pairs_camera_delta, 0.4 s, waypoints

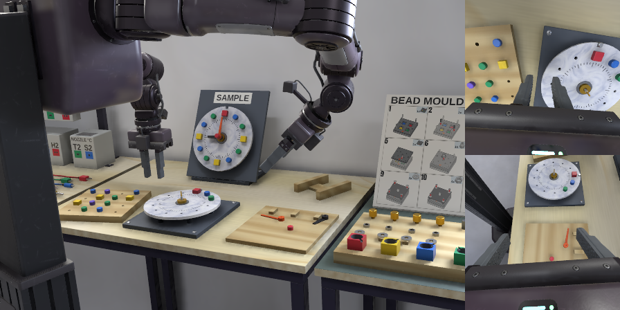R 98 8 1349, -59 66 47, 40 -28 88, 110. L -211 49 1606, 7 96 27, 91 5 -42, 30. Base. Camera 571, -7 -96 -27

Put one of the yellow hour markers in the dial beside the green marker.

R: position x=+0 y=+0 z=+0 rotation rx=-0.1 ry=+0.0 rz=+0.0 | L: position x=-72 y=+24 z=+41 rotation rx=-0.9 ry=-8.2 rz=-2.3 | base forward=+0 left=+0 turn_left=+0.0
